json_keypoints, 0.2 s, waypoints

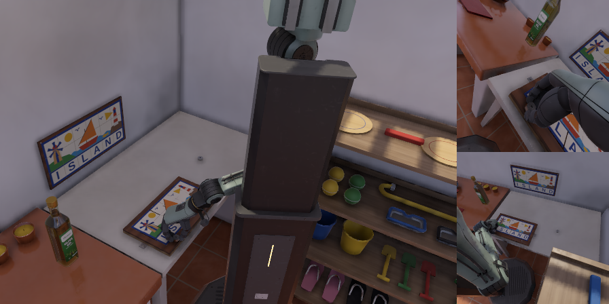R -10 325 45, 0 -1 -100, 8 100 -1, 16, tips 19 38 149, 31 73 150, 8 73 150, -14 51 67. Base. Camera -954 224 1145, 81 -6 -59, -1 -100 8
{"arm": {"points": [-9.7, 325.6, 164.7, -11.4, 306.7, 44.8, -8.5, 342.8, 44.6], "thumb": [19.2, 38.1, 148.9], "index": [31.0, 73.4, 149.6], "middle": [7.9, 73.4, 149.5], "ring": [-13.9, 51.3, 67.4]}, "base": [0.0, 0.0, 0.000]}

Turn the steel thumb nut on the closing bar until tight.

{"arm": {"points": [-11.5, 326.7, 164.7, -13.9, 316.2, 44.7, -8.1, 336.7, 44.7], "thumb": [23.2, 57.0, 143.5], "index": [29.9, 66.0, 147.4], "middle": [7.7, 64.4, 145.8], "ring": [-13.8, 50.7, 68.2]}, "base": [0.1, 0.0, 0.000]}
